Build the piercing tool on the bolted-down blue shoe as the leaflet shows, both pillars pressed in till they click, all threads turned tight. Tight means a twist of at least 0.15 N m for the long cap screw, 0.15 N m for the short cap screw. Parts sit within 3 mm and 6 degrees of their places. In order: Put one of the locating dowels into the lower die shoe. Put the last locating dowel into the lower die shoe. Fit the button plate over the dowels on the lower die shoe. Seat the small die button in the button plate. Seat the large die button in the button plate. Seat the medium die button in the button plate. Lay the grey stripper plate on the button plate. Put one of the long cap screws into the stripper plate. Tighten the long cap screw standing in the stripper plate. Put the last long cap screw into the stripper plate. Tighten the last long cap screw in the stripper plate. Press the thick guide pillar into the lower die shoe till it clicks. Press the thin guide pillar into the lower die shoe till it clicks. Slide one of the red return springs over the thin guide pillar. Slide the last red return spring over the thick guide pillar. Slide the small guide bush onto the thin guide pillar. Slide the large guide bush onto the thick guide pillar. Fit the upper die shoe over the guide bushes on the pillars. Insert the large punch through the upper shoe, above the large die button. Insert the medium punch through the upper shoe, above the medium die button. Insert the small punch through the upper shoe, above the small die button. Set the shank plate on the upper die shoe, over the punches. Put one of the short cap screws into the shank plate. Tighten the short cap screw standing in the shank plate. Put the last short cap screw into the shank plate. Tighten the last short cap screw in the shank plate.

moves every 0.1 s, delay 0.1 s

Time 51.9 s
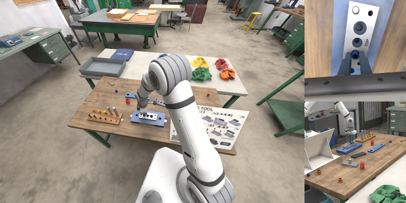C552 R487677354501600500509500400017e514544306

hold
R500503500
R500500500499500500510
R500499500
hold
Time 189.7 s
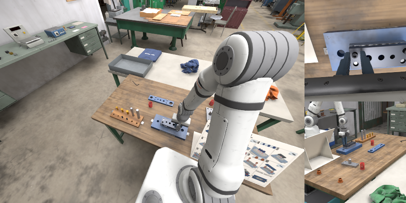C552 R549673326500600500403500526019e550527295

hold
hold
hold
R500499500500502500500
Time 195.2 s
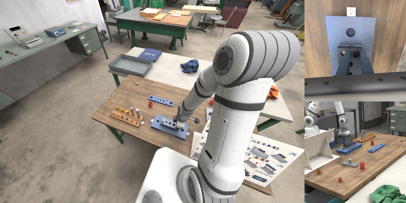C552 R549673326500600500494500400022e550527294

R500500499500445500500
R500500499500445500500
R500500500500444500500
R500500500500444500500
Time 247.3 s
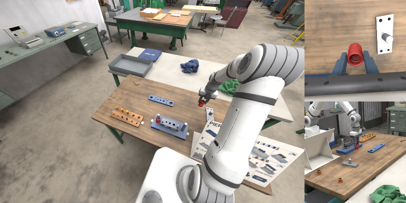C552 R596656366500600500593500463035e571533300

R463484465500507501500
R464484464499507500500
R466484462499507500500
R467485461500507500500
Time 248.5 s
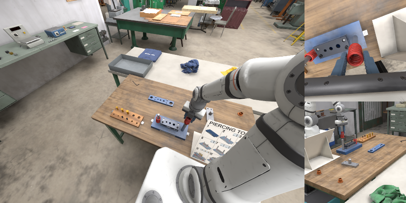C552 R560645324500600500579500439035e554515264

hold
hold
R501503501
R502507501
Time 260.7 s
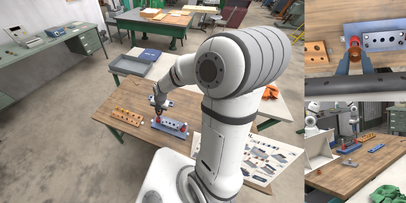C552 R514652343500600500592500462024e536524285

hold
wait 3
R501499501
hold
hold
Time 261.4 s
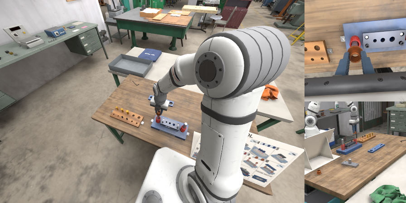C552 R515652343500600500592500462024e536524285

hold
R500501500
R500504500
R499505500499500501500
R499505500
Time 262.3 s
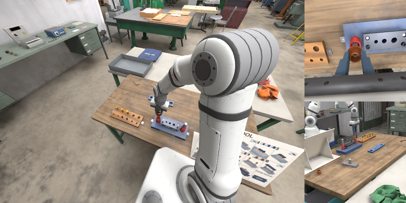C552 R515656343499600499592500462024e535525288

R500505500
R500506500
R500506500
R500506500
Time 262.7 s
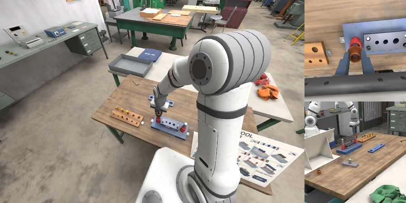C552 R514658343499600499592500462024e534526290

R500505500
R500505500
R500505500
R500506500
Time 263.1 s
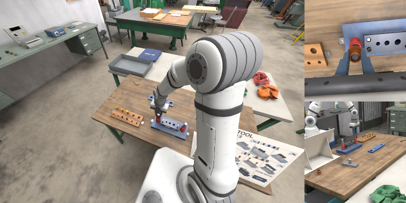C552 R514661343499600499592500462024e534527292

R501506500
R501506500
R500505500
R500505500
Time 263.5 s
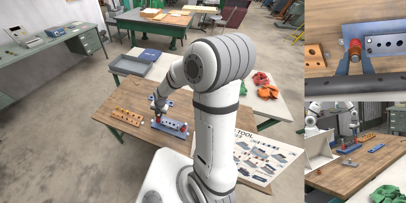C552 R515663343499600499592500462024e533529294

R500505500
R500506500
R501506500
R501506500
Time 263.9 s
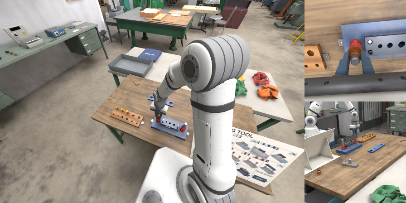C552 R514666343499600499592500462024e532530296

R500505500
hold
hold
R500500500499500500510
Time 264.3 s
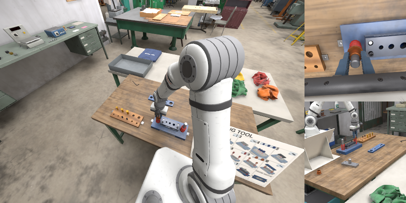C552 R514667343499600500592500462024e532530296

hold
hold
hold
R500499500
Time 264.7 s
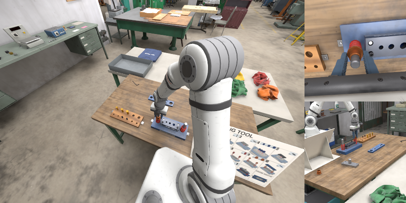C552 R514667343499600499592500462034e532531297

hold
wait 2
R500490500
R501478500
R505464501500501500500
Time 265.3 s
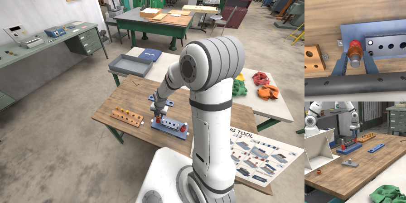C552 R515664343499600499592500462034e533528293

R512458503500503500500
R528467508500506500500
R543481513500508500522
R551492515500509500500
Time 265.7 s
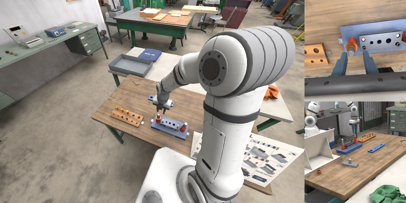C552 R523650346499600499590500456034e541523286

R553498515500509499500
R554500514500510499500
R554501513500510499500
R555503511500510500500
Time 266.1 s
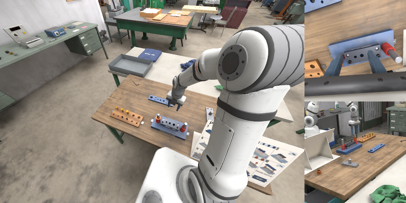C552 R546648352499600499583500444056e551524288

R555505507500510500500
R555506502501509499500
R554507498501509499500
R553510493500510499500
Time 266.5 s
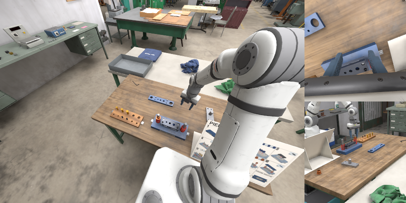C552 R569650354499600500574501433056e561525291

R553511490500510499500
R552512486500510499500
R551514482500510499500
R550515480500509499500
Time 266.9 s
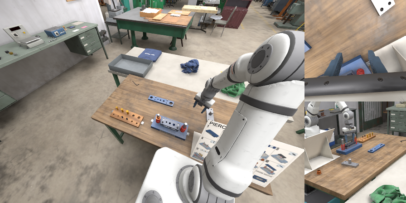C552 R592655349499600500563500422056e572528292

R548515479500509500500
R548515477500510500500
R548515477500510499500
R548516477500509499500
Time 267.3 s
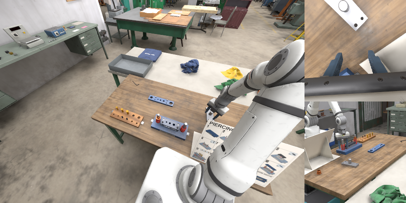C552 R613662340499600500551501414056e584531291

R548516478500509499500
R548515477500510499500
R547515477500510499500
R547515477500510499500
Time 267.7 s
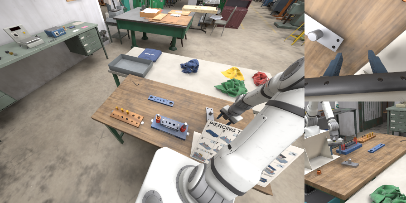C552 R634669330499600500539501408056e597537289

R548516478500510500500
R548516478500509500500
R548516477499509499500
R546514478499509499500
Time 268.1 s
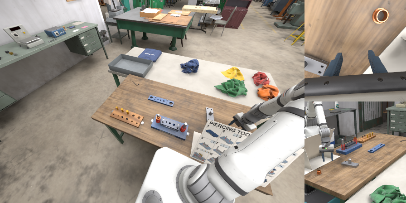C552 R655676320499600500525501403056e611545286

R542513480500509499500
R531510485500507499500
R519507491500504500500
R509502496
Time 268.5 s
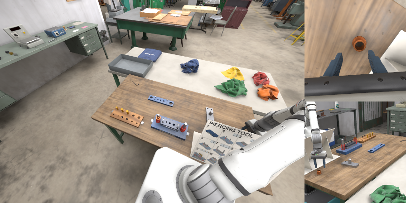C552 R670681312500600500514500401056e619551283

hold
R500500500500500499500
R499500500
hold
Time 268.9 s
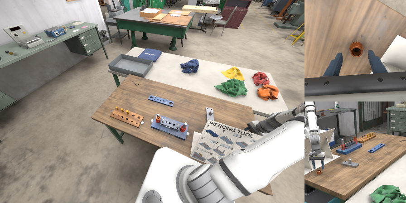C552 R672681312500600500513500401056e620551282

hold
hold
R500507499
R501514497
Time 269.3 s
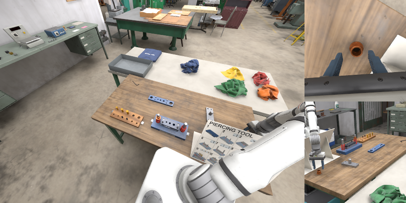C552 R672682312500600500513500401056e620552283

R501517497
R501514499
R500509500
hold
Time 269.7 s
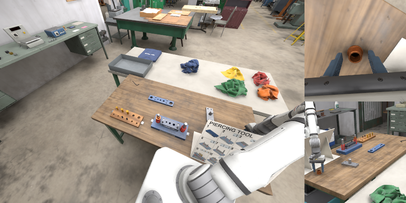C552 R672688311500600500513500401056e623556283

hold
R499499500500500500460
R499499500500500500460
R500500500500500500460
R500500500500500500460
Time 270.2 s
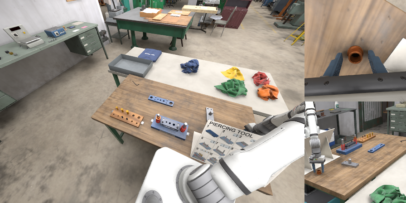C552 R672688311500600500513500401048e623556284

R500500500500500500460
R500500500500500500465
hold
hold
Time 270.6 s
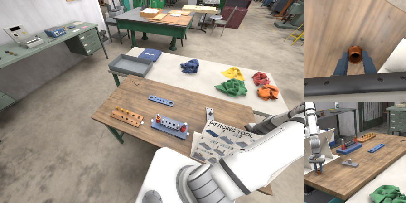C552 R672688311500600500513500401029e623556284

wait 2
R500490500
R498480501
R490470506500497500500
R480467513500493500500
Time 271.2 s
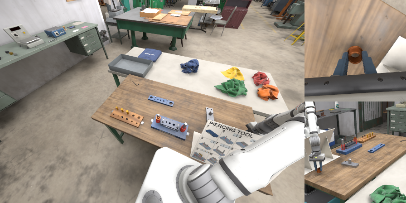C552 R670681312500600500515500401029e619551283

R469469520500490500500
R462473524500489500500
R458477527500488501500
R457480528500488501500
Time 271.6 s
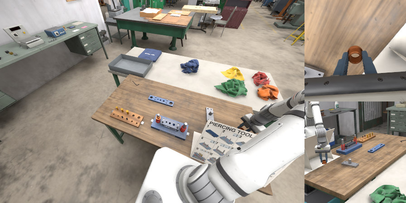C552 R655669322500600500530500405029e606541285

R457482527500489501500
R456482525500489500500
R455481523500488500500
R453481520500488500500
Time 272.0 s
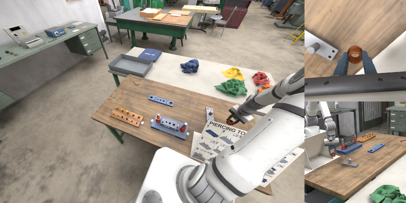C552 R636661333501600500546500411029e593534288

R452480516500488501500
R451480512500488501500
R451480507500488501500
R450480502500489500500
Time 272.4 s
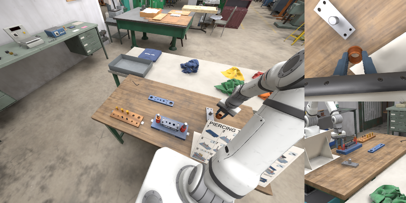C552 R615653338500600500562500421029e580527286

R450480497500489500500
R450481493500488501500
R450481489500488501500
R451481486500488501500
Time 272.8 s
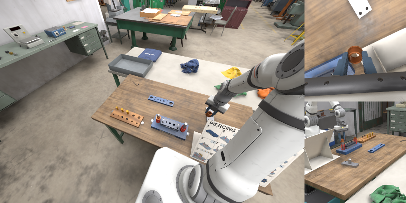C552 R594645336501600500574500433029e566520277

R451482484500488501500
R451484483500488501500
R451491483500489500500
R452500483500489500500
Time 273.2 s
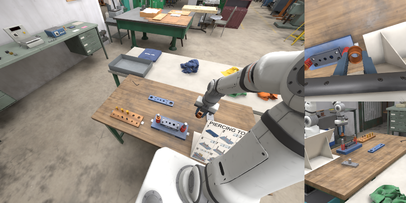C552 R572639329501600500585500447029e556515264

R462517487500489501500
R474530491500489501500
R487530496499492501500
R495521499500495500500
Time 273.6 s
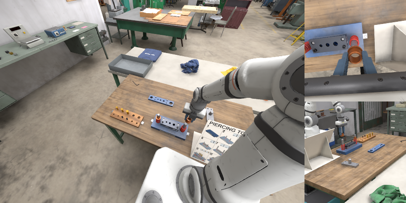C552 R560648325500600500592500460029e554516268

R499510499
hold
hold
hold
R500501500
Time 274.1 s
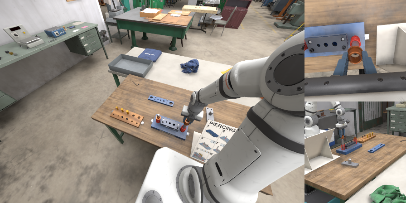C552 R560651325500600500592500462029e554517271

R500503499
R500505499
R500505499
R500505499
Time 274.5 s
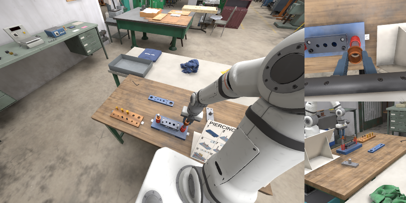C552 R560653324500600500592500462029e554518272

R500506500
R500506500
R500505500
R500505499
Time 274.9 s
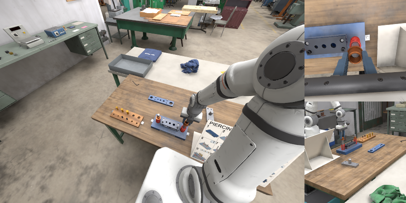C552 R560656324500600500592500462029e555518275

R500505499
R500506500
R500506500
R500505500
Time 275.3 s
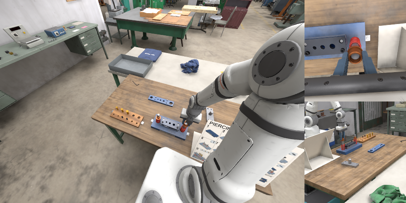C552 R560658324500600500592500462029e555519278

R500505500
R500505500
R500505500
R500505500
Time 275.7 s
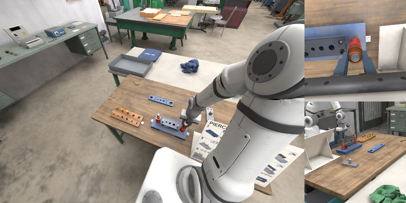C552 R560661324500600500592500462029e555520280

R500506500
R500506500
R500505500
R500505500
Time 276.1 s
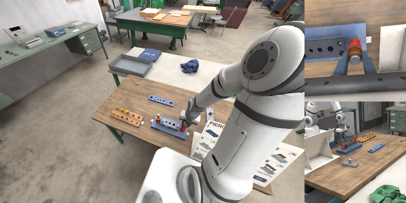C552 R560663324500600500592500462029e555521283

R500505500
R500505500
R500505500
R500506500
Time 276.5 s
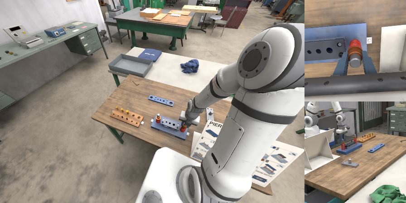C552 R560666324500600500592500462029e556523286

R500506500
R500505500
hold
hold
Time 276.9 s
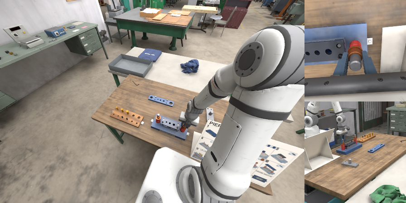C552 R560667325500600500592500462029e556523288

R500500500
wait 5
R500500499500500500510
hold
hold
hold
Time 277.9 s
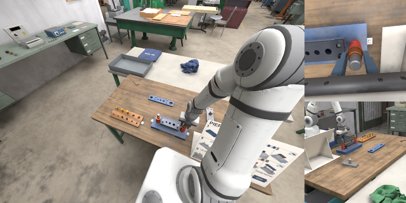C552 R560667324500600500592500462039e556523287

hold
hold
R500490500
R500479501
R500467502
